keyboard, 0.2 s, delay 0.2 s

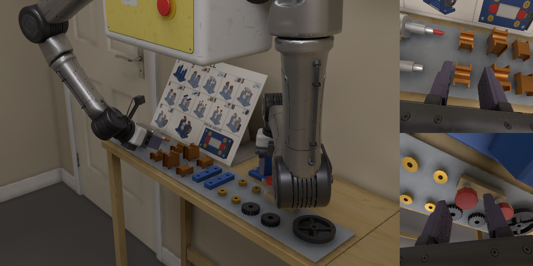R 195 570 1070, 0 100 0, 98 0 -22, 47. L -143 589 1291, 63 54 56, 66 0 -75, 39. Base. Camera 668, 0 40 92, 100 -1 0

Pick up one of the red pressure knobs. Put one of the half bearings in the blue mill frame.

R> f15 s1 q1 L> f15 w1
